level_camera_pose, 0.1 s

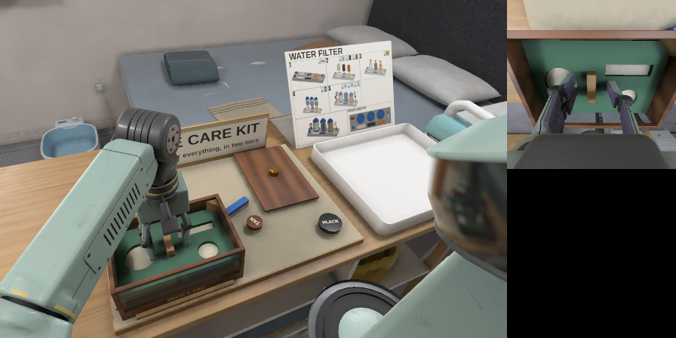R -131 511 370, 0 100 -1, 92 1 40, 54. Base. Camera 1458, 4 65 76, 100 -6 0
R467628342500600499592501540054 B500500500

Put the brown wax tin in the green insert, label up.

R468622343499600499592501540054
